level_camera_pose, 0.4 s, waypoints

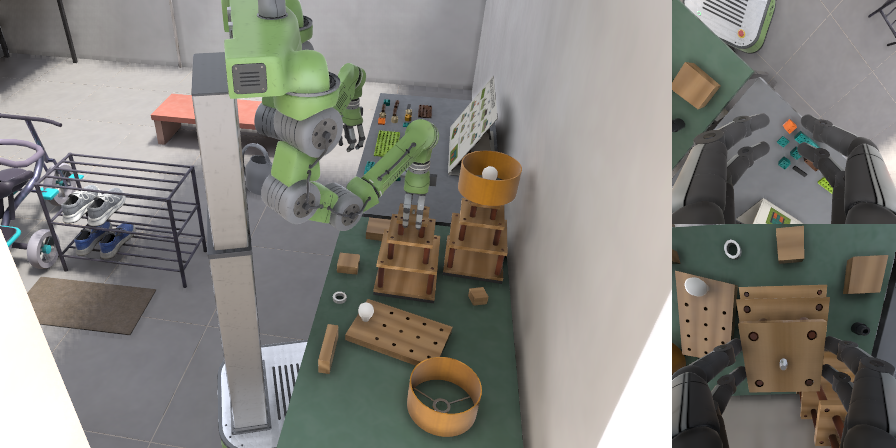R 235 974 1383, 0 100 0, 20 0 98, 87, tips 18 -52 146, 18 51 147, -18 51 147, -18 -52 147. L 58 1003 1847, -1 100 0, -53 0 85, 34, tips 18 26 145, 18 -24 145, -18 -24 145, -18 25 145. Base. Camera 1228, 1 59 81, 100 -1 0
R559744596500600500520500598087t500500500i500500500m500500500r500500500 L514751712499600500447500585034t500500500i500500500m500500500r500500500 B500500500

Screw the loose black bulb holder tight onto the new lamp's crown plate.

R559741596500600500519500598105t500491500i500509500m500509500r500493500 L537765692500600500447500585042t500503502i500495502m500495502r500505502 B500499500
